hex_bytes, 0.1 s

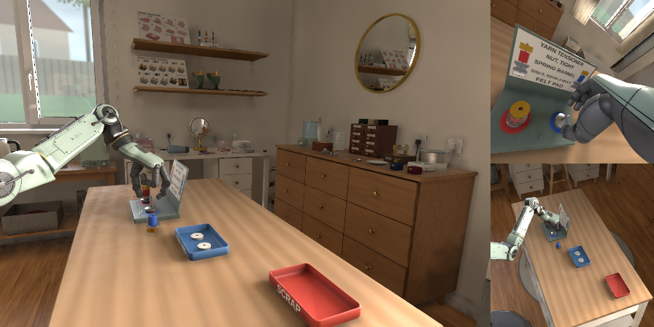R -296 263 895, 0 100 0, 100 0 -1, 44, tips 19 24 149, 31 87 150, 8 88 150, -13 49 79. Base. Camera 345, 0 18 98, 100 -2 0

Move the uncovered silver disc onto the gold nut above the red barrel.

8057FE8A88008008009DB800800800800800800800800800800800800800800800
